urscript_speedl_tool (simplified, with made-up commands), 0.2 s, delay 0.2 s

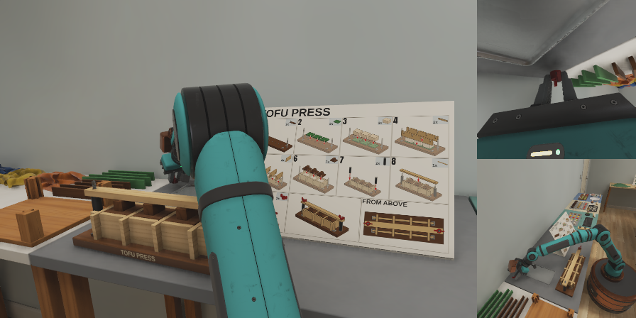R -236 302 1142, -35 70 62, -87 0 -50, 20. Base. Camera 1185, -2 22 98, 100 7 0

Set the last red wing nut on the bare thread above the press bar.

speedl(in_tool([-0.018, 0.126, -0.195, 0.00, 0.01, 0.00]), a=5)
rq_move(232)
set_base([0.000, 0.000, 0.00])
